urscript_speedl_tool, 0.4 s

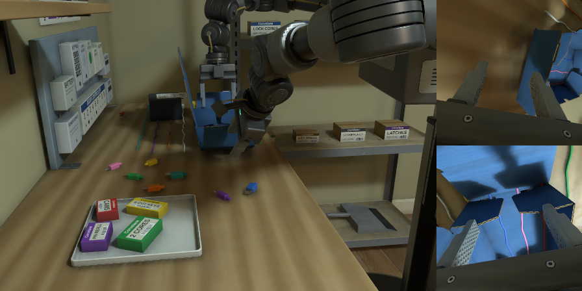R -5 289 1235, 2 98 -18, 100 0 10, 84. L 32 298 880, -32 76 57, -7 -62 78, 55. Base. Camera 371, -1 33 94, 100 2 0

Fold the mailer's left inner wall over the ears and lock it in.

speedl(in_tool([0.000, 0.000, 0.000, 0.00, 0.00, 0.00]), a=5) # right
rq_move(59) # right
speedl(in_tool([-0.018, 0.071, 0.073, -0.02, 0.01, 0.00]), a=5) # left
rq_move(117) # left
set_base([0.000, 0.000, 0.000])
